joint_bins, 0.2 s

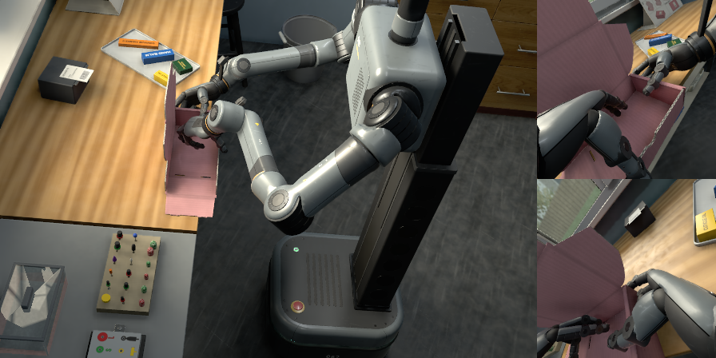R joints -3 37 -16 102 81 -30 46, 553 -170 812, 17 96 -22, 91 -24 -34, 51, tips 18 0 124, 28 93 125, 6 43 75, -13 40 67. L joints 43 34 -72 106 28 -57 64, 499 -68 812, -15 -16 -98, -90 43 7, 96, tips 19 19 120, 29 -106 123, 6 -105 126, -12 -32 90. Torso joints 657. Base. Camera 445 1206 2095, -8 -67 -74, -99 -1 11

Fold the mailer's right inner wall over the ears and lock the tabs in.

131 128 129 123 138 123 118 97 128 128 128 128 127 128 128 128 128 128 128 128 130 129 125 129 128 129 131 255 128 128 128 128 128 128 128 128 128 128 128 128 128 128 128 128
